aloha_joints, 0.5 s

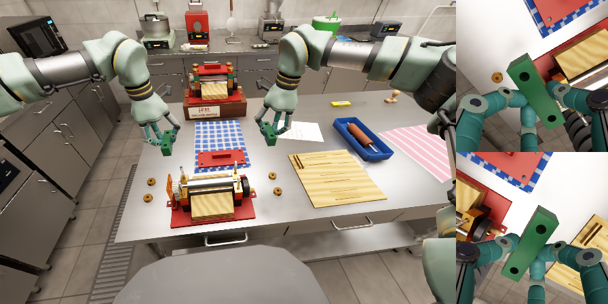R joints 109 37 -105 87 -102 100 -73, 552 -204 208, 0 10 -99, 0 -99 -10, 16, tips 0 -23 147, 6 11 142, -7 11 142. L joints 105 30 -98 87 -107 102 -65, 549 134 205, 1 -10 -99, 0 -99 10, 17, tips 0 25 146, 8 -9 142, -7 -9 142. Torso joints 383. Base. Head -7 45. Camera 109 -10 570, 70 -9 -71, -12 -99 0
[1.825, 0.522, -1.708, 1.521, -1.862, 1.787, -1.142, 0.12, 0.000, 0.025, 0.146, 0.008, -0.009, 0.142, -0.007, -0.009, 0.142, 1.902, 0.645, -1.834, 1.515, -1.776, 1.741, -1.282, 0.12, 0.000, -0.023, 0.147, 0.006, 0.011, 0.142, -0.007, 0.011, 0.142, 0.383, 0.000, 0.000, 0.000, -0.121, 0.778]

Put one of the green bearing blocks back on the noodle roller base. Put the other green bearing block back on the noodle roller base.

[1.799, 0.566, -1.633, 1.939, -1.897, 1.751, -0.742, 0.01, 0.000, 0.001, 0.134, 0.011, 0.007, 0.139, -0.011, 0.008, 0.138, 1.867, 0.566, -1.730, 1.880, -1.812, 1.673, -0.794, 0.01, 0.000, -0.001, 0.136, -0.003, -0.003, 0.133, 0.004, -0.003, 0.133, 0.383, 0.000, 0.000, 0.000, -0.120, 0.779]
